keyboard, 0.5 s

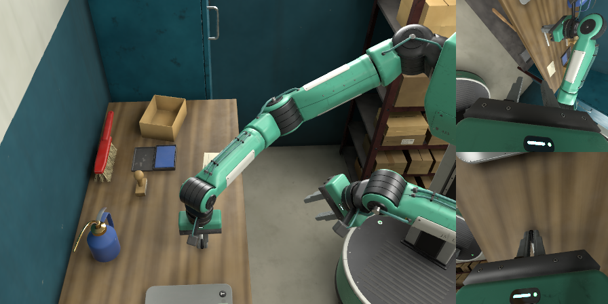R -82 1057 710, 0 100 -1, -100 0 -5, 8. L 200 840 662, -49 76 42, -55 -65 53, 40. Camera 1069, -1 70 71, 100 1 0

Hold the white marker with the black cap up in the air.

R> d1 r18 w1 e1 x8 L> a5 f4 w8 i1 j1
